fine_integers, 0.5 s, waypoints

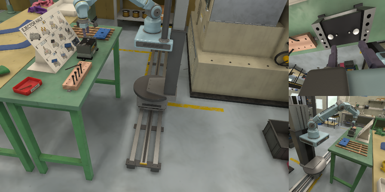R 475 495 977, 0 0 -100, 1 -100 0, 50. Base. Camera -108 1834 1597, 9 -77 -63, -99 -15 4
47484,49527,97727,31403,176,72,5022,0,0,0

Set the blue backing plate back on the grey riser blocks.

47158,38058,97594,30481,-7612,116,5022,0,0,0
